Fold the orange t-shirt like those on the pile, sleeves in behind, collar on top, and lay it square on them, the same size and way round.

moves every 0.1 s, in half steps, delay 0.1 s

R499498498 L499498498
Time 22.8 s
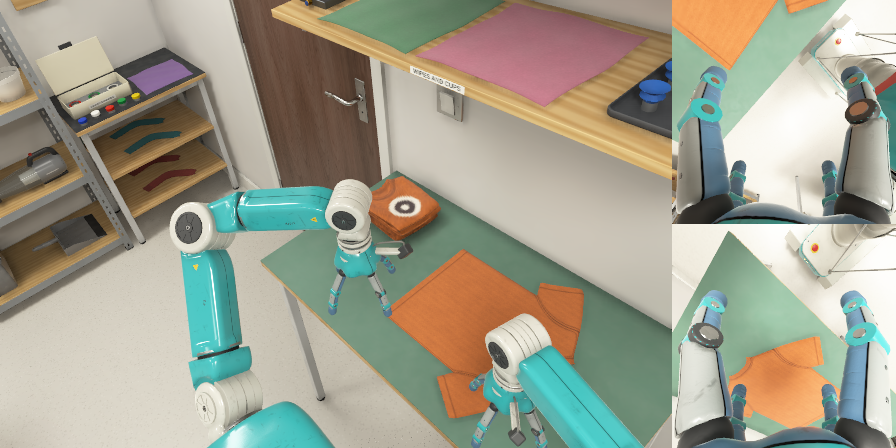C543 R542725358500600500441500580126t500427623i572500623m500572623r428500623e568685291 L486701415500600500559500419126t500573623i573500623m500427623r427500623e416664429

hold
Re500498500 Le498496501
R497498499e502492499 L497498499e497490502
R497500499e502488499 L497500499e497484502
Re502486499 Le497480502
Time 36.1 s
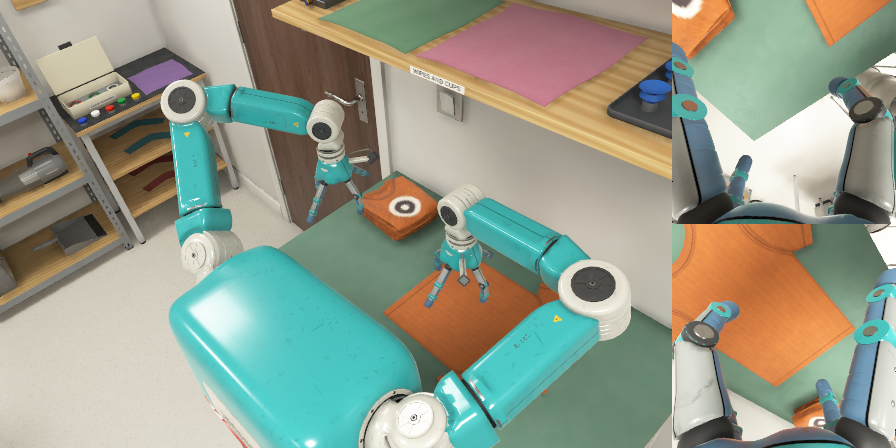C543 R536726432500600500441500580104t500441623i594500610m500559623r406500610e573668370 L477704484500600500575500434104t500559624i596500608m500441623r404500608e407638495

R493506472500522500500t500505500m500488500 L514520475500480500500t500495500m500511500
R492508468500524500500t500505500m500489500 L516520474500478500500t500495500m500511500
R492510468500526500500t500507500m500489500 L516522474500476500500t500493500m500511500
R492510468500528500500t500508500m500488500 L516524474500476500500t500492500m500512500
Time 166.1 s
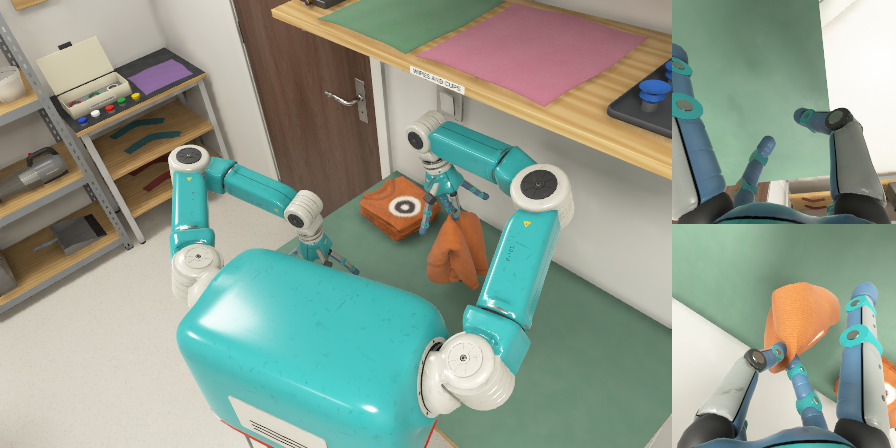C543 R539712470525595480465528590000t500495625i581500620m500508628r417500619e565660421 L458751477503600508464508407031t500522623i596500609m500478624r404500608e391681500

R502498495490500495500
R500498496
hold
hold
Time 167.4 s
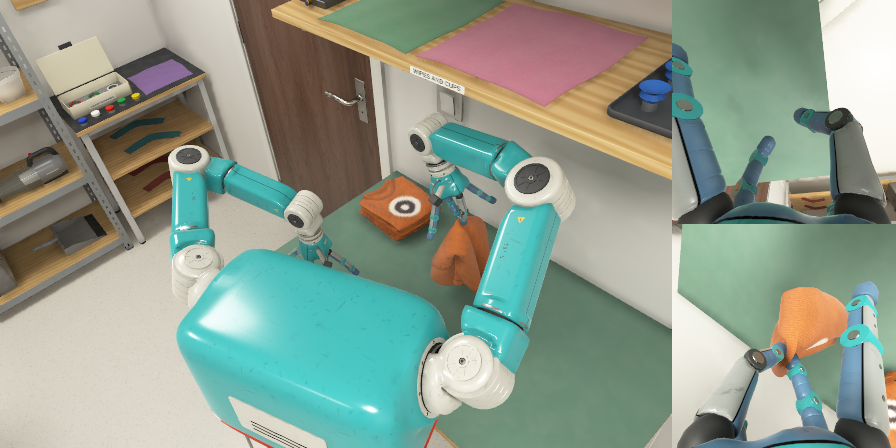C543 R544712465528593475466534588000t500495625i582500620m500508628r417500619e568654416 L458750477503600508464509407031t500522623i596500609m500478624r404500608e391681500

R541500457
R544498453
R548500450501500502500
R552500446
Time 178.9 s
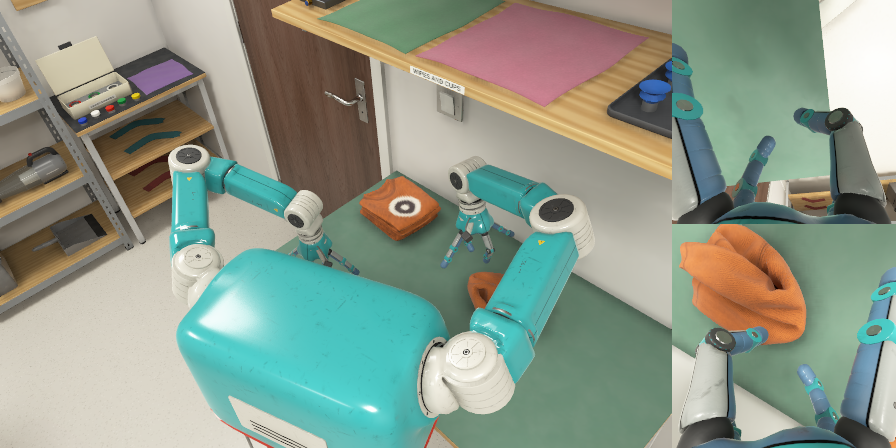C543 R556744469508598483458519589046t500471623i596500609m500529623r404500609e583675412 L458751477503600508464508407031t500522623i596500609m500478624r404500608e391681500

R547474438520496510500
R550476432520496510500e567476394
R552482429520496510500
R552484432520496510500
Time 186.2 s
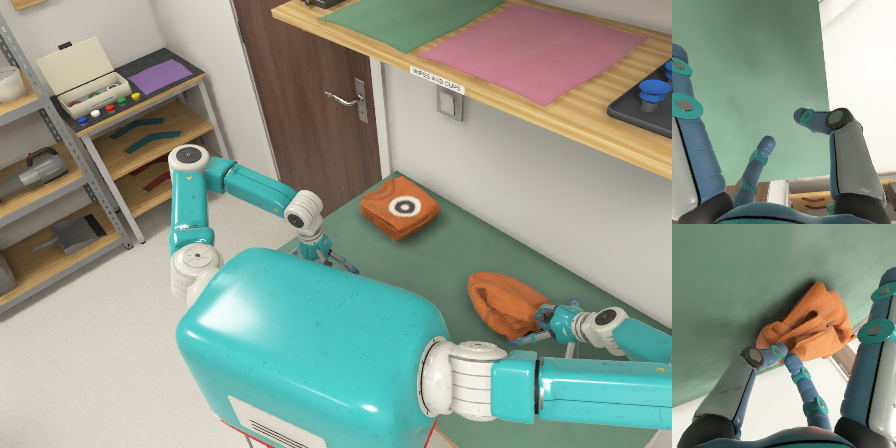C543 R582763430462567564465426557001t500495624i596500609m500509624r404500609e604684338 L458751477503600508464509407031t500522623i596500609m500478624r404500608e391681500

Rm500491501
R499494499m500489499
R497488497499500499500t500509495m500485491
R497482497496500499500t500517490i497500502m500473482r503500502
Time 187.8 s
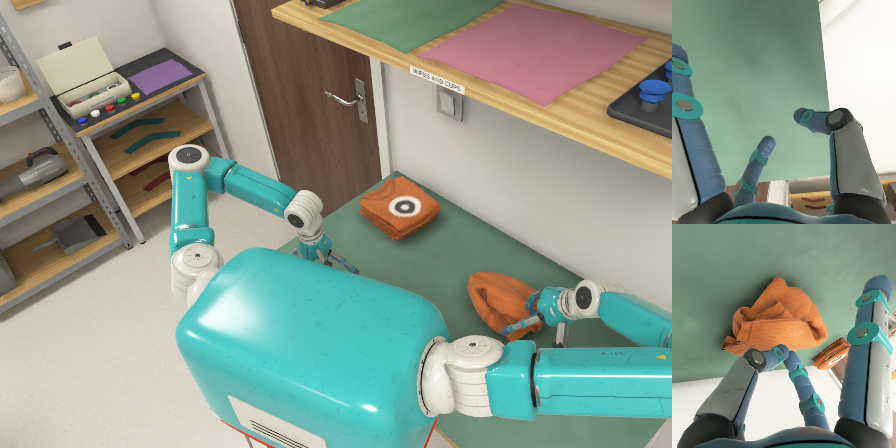C543 R574749428467580550457440567000t500497623i591500613m500507625r409500613e603672338 L458751477503600508464509407031t500522623i596500609m500478624r404500608e391681500

R487488497497498497500t500502499m500492496
R491492498
R496496499499500499500i501500499r499500499
Rm500493496
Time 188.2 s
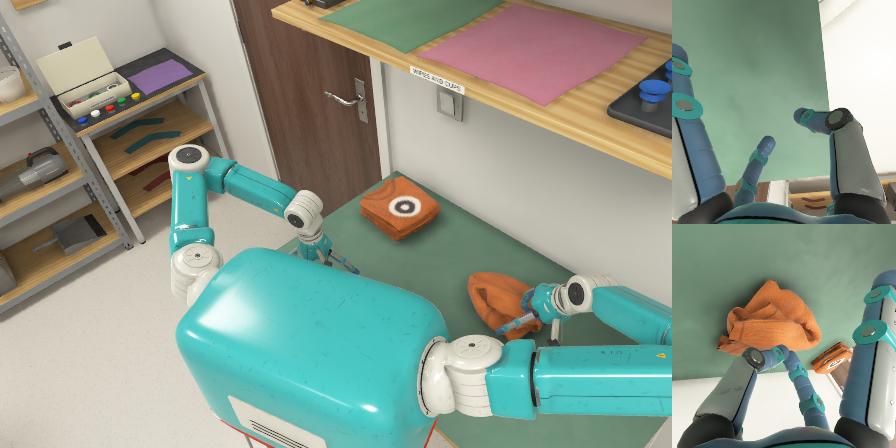C543 R572747428468582548455442568000t500497623i593500612m500507625r407500612e603672338 L458750477503600508464509407031t500522623i596500609m500478624r404500608e391681500

hold
Rt500501499i501500499r499500499
hold
hold
Rt500502498i501500499m500492495r499500499
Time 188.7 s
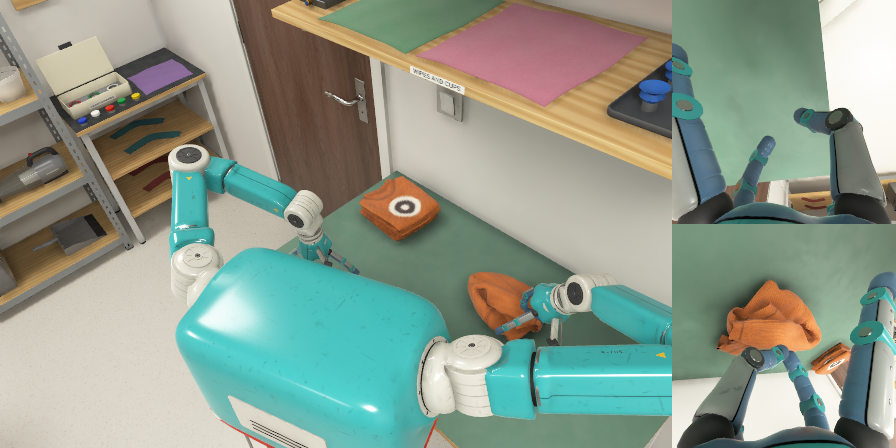C543 R572747428469582548455442568000t500497622i591500613m500507625r409500613e603672338 L458751477503600508464509407031t500522623i596500609m500478624r404500608e391681500

Ri502500498r498500498
R504500496501500501500t500497499i503500497m500498497r497500497
R508504494503500503500t500487501m500509499
R512506492504500504500t500480501i504500497m500517499r496500497
R515508492504502504500t500482501m500518500
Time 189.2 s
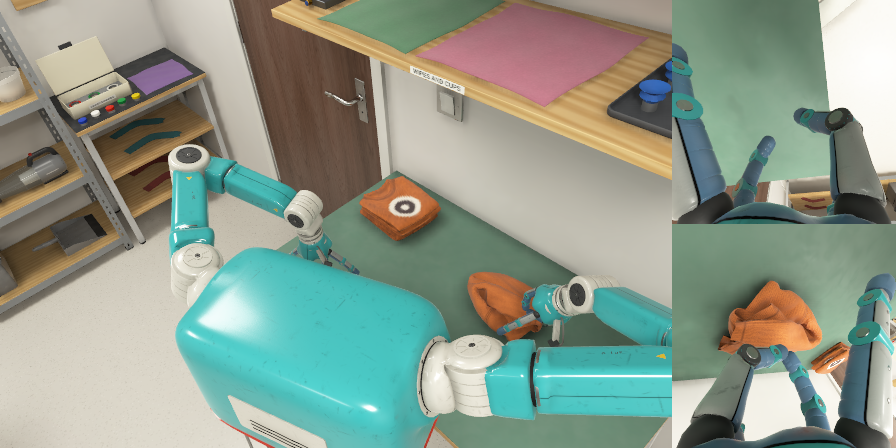C543 R573748427467581549456441567005t500491622i590500614m500509623r410500614e602672337 L458750477503600508464509407031t500522623i596500609m500478624r404500608e391681500

R516510490507502504500m500513500
R518512489507500504500i503500497r497500497
R519514490509502505500t500499500i503500497m500502500r497500497
R521516492509502505500i503500497r497500497
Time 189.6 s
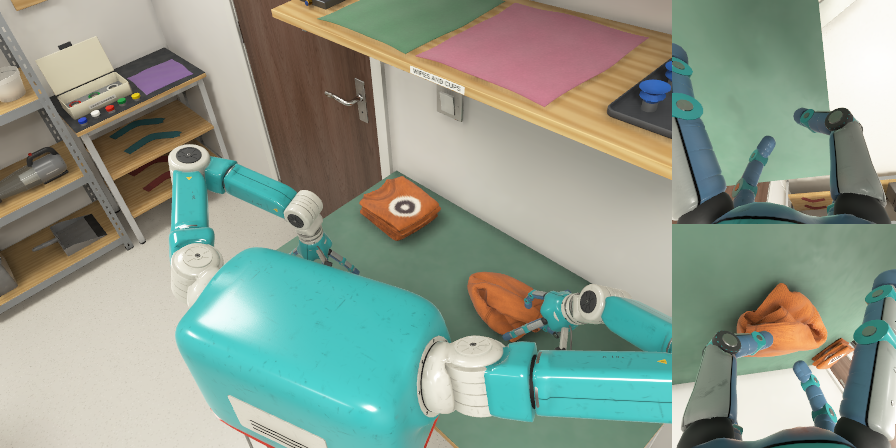C543 R577751425465577553458436565034t500476623i593500612m500524623r407500612e602673334 L458750477503600508464509407031t500522623i596500609m500478624r404500608e391681500

R517516493509502505500i502500498r498500498
R515516498509502505500t500501500m500499500
R514520502507502504500r498500498
R516522503506502502500i502500498r498500498
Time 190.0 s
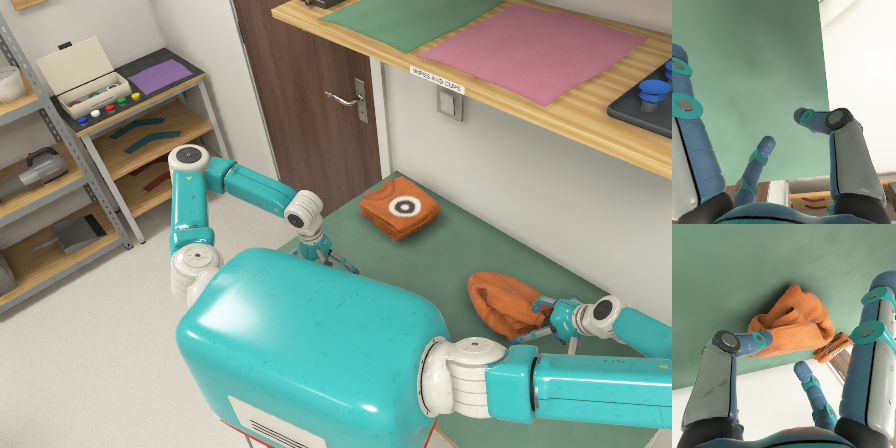C543 R580754424463573558462431562034t500476623i592500612m500524623r408500613e602675333 L458750477503600508464509407031t500522623i596500609m500478624r404500608e391681500

R514522505504500504500i502500498
R514520505506502502500
R510520504506502502500i503500497
R507516504504502504500r496500497
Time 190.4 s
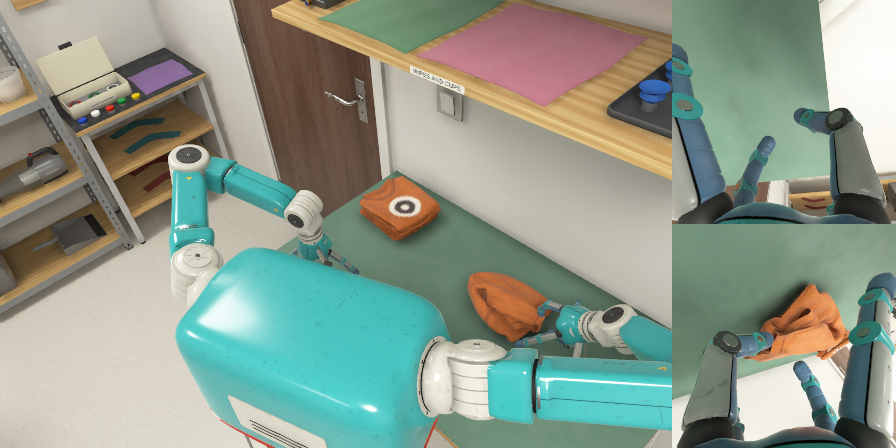C543 R584760426462569562464427559033t500477623i590500614m500523623r410500614e603680335 L458751477503600508464509407031t500522623i596500609m500478624r404500608e391681500

R500514506
R495510509
R487506515r497500497
R484504518r497500497
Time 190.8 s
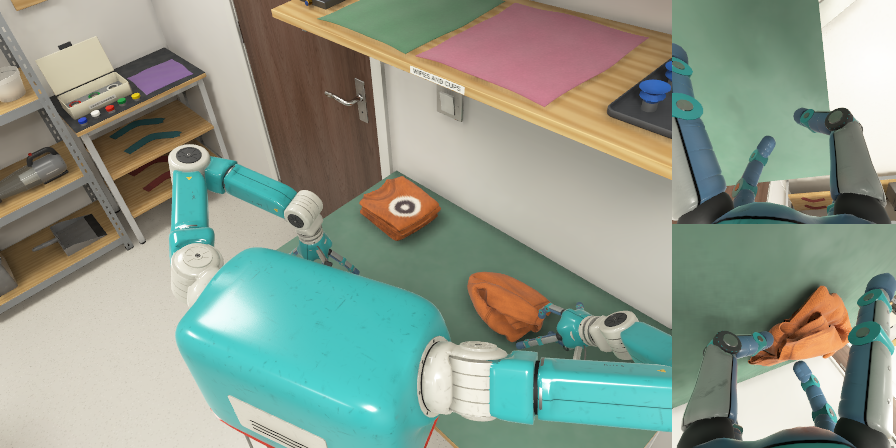C543 R584763428461567563466426558033t500477623i590500614m500523623r407500611e604683337 L458750477503600508464509407031t500522623i596500609m500478624r404500608e391681500

R485502516r497500497
R487500515r498500498
R488496513
R491494510
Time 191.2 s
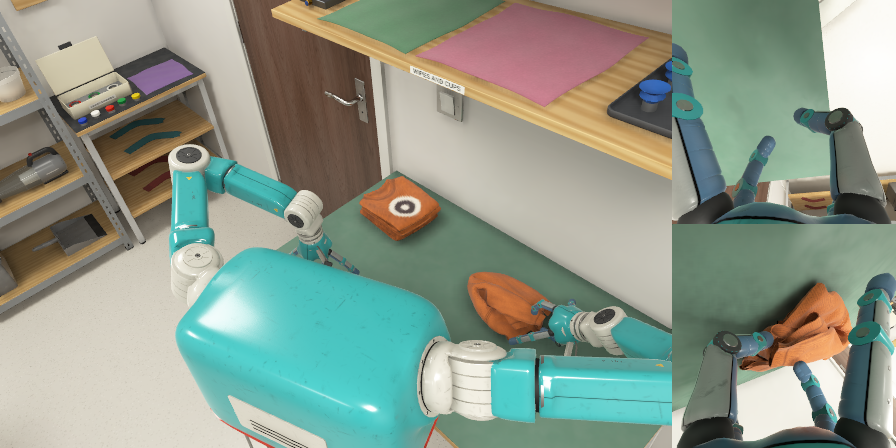C543 R581764432461567563466426558033t500477623i590500614m500523623r407500612e605684340 L458750477503600508464509407031t500522623i596500609m500478624r404500608e391681500

R494492510r498500498
R495492509r496500496
R495492506
R496492504
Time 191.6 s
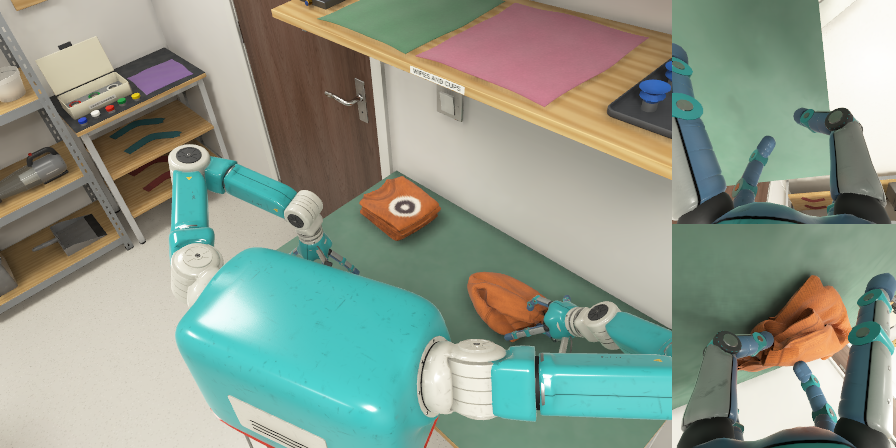C543 R579763434461567563466426558033t500477623i590500614m500523623r408500613e605683342 L458751477503600508464509407031t500522623i596500609m500478624r404500608e391681500

R497494503
hold
hold
Rt500502500i506500494m500497500
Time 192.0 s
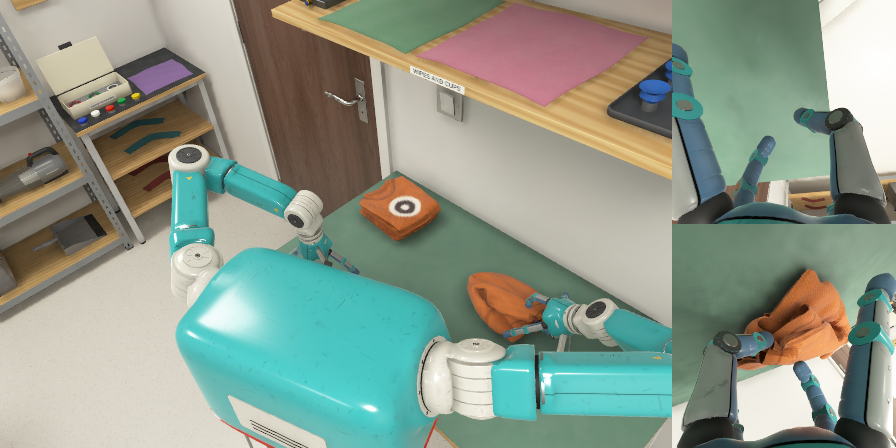C543 R579762435461567563466426558032t500477623i590500614m500523623r408500612e605683343 L458751477503600508464509407031t500522623i596500609m500478624r404500608e391681500

Rt500504500m500496500
R499498499m500496500
Rt500504500m500496500
Rt500504500m500496500
Rm500495500
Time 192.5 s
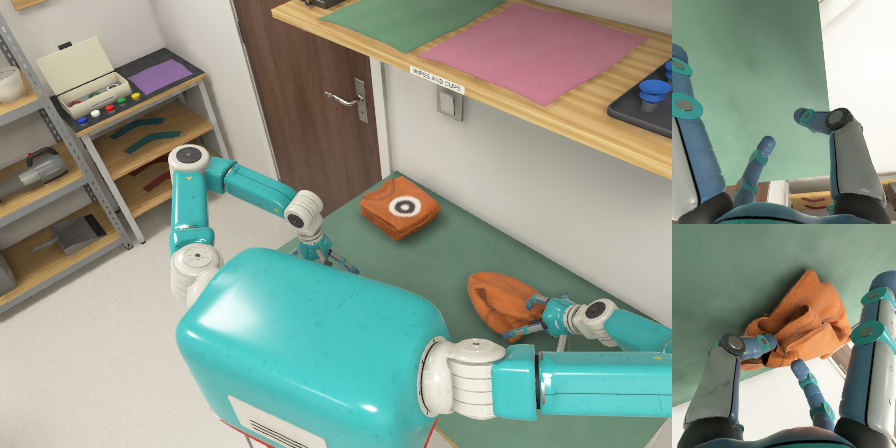C543 R579762435461567563466426558023t500482623i592500612m500518623r408500612e605683343 L458751477503600508464509407031t500522623i596500609m500478624r404500608e391681500

Rt500504500m500495500
Rt500504500m500495500
Rm500495500
Rt500504500m500495500
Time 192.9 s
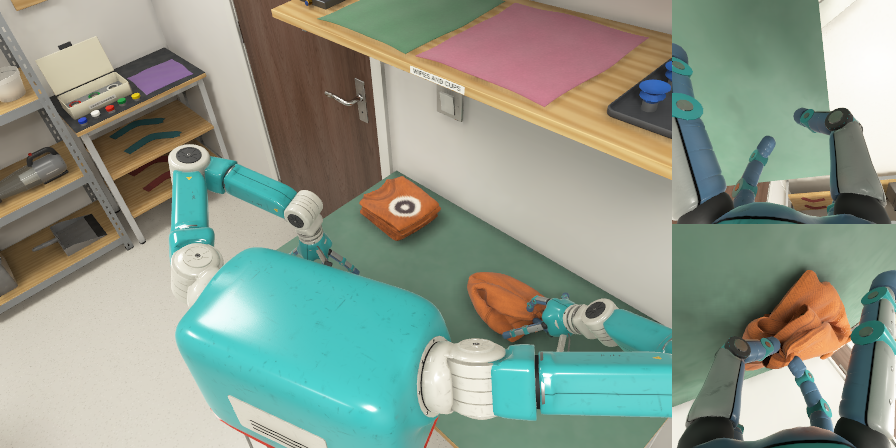C543 R579762435461567563466426558013t500486623i592500612m500513623r408500612e605683343 L458751477503600508464509407031t500522623i596500609m500478624r404500608e391681500

Rt500504501m500495500
Rm500494500
Rt500505500m500494500
Rt500506499m500494499
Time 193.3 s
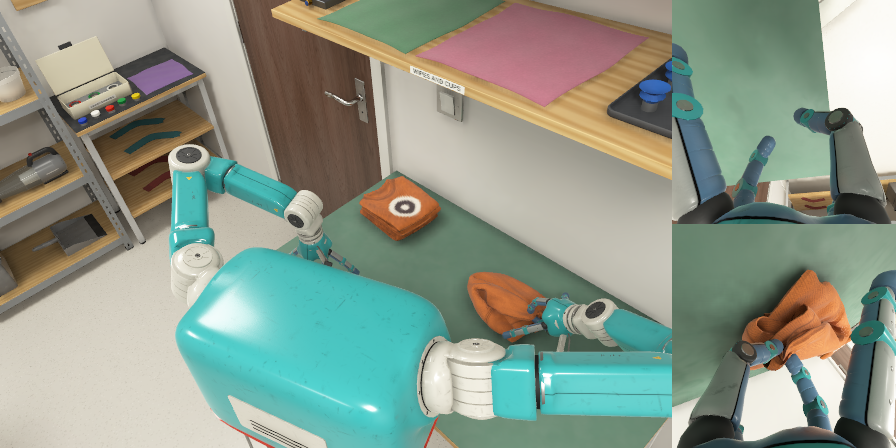C543 R579762435461567563466426558005t500490624i592500612m500508624r408500612e605683343 L458751477503600508464509407031t500522623i596500609m500478624r404500608e391681500

Rt500506499m500492501
Rt500506499m500492500
Rt500507499m500491499
Rt500506499
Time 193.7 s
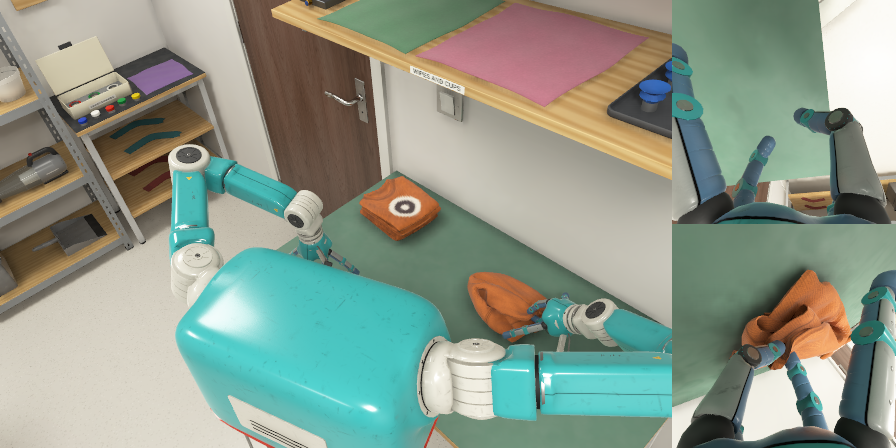C543 R579762435461567563466426558001t500492625i592500612m500507627r408500612e605683343 L458751477503600508464509407031t500522623i596500609m500478624r404500608e391681500

Rt500511493i503500497m500481491r497500497
Rt500519487i501500499m500468481r499500499
Rt500525482i498500502m500460472r502500502
Ri496500503r504500503
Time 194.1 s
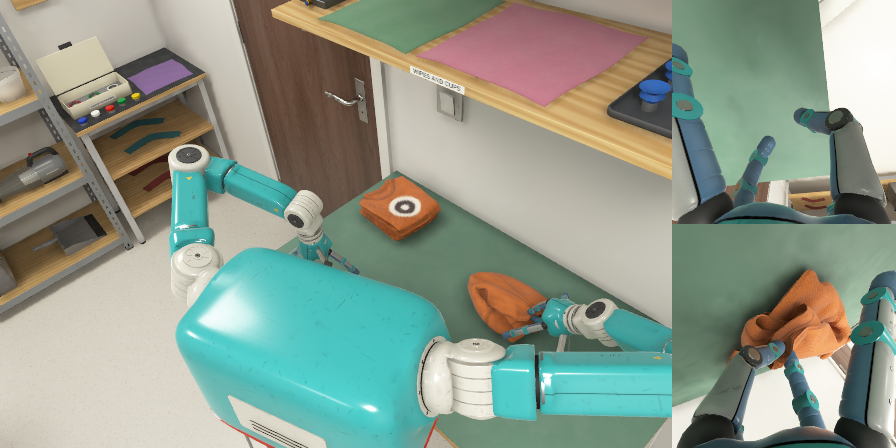C543 R579762435461567563466426558000t500492625i591500613m500505627r409500613e605683343 L458751477503600508464509407031t500522623i596500609m500478624r404500608e391681500

R500500500i496500503r504500503
R499500501i496500503m500462472r504500503
Ri496500503r504500503
R499498499
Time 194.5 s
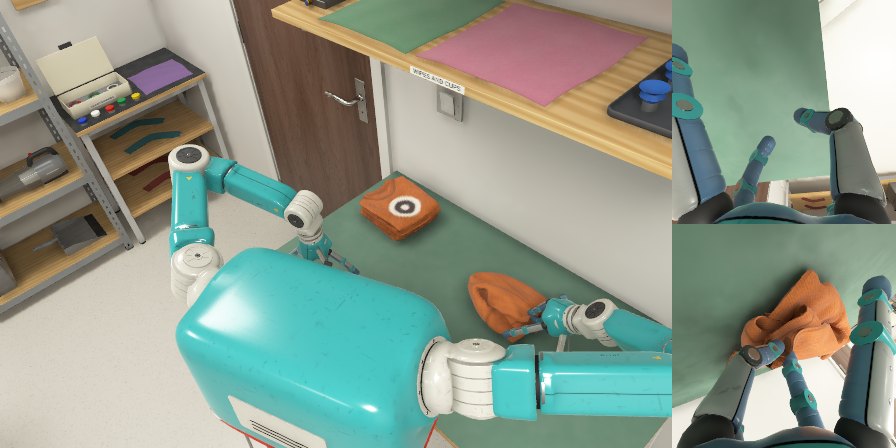C543 R579762435461567563466426558000t500491626i587500616m500504627r413500616e606683343 L458751477503600508464509407031t500522623i596500609m500478624r404500608e391681500

R499500499i498500501r502500501
hold
hold
hold
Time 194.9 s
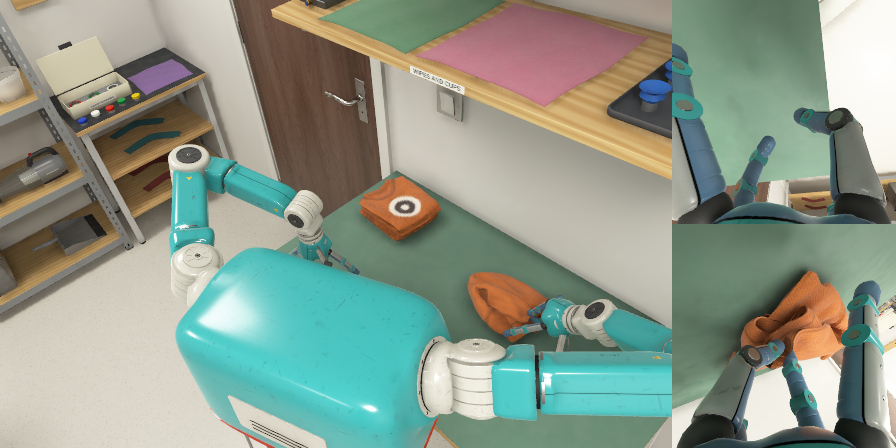C543 R579763435461567563466426558000t500491626i582500620m500504627r419500620e606684343 L458751477503600508464509407031t500522623i596500609m500478624r404500608e391681500

hold
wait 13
R497490497
R494480495499498499500
R490472494496498496500
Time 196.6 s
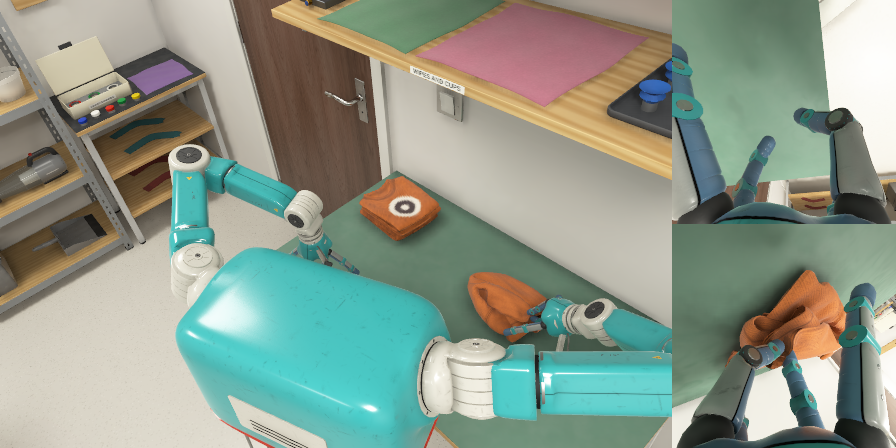C543 R578761434461568563465426558000t500491626i581500620m500504627r420500620e605682343 L458751477503600508464509407031t500522623i596500609m500478624r404500608e391681500

R485468492496498496500
R484466491496498496500
R485464490494498495500
R482460490494496495500
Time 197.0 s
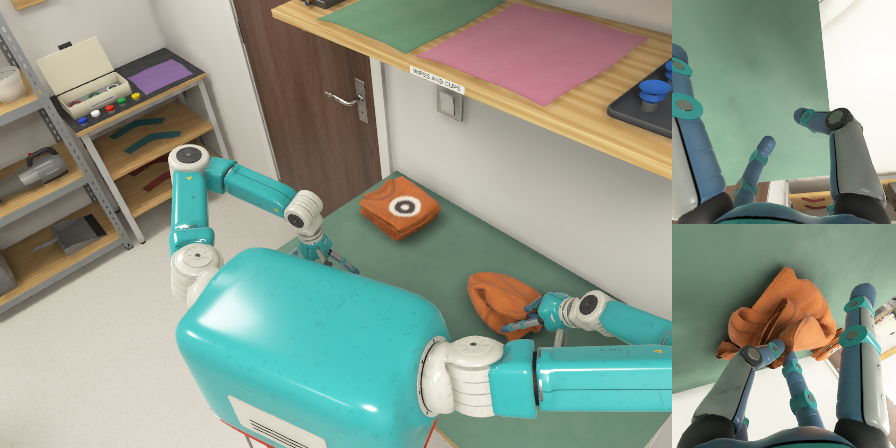C543 R575755433463571559462430560000t500491626i581500620m500504627r420500620e604675342 L458750477503600508464509407031t500522623i596500609m500478624r404500608e391681500

R478458489493496496500
R472458489493496496500
R471456490491496495500
R467456495491496495500
